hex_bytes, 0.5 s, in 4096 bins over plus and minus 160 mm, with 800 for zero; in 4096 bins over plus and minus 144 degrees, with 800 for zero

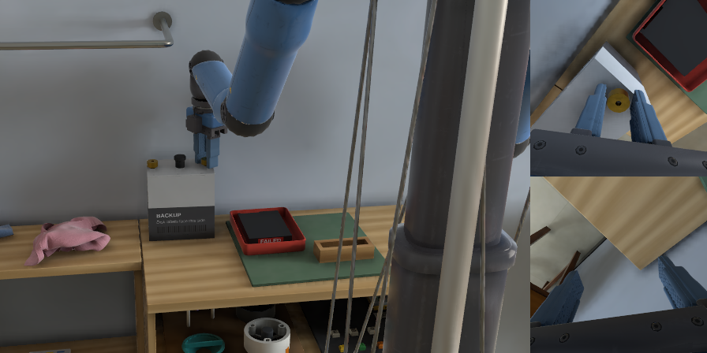R 461 609 1729, -1 99 10, -93 -4 37, 94. L -121 632 1687, 0 100 0, 68 0 -73, 32. Base. Camera 813, 1 37 93, 100 -3 0

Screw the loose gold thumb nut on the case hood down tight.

8008008008008008000008027FE8058018008C7D0B800800800
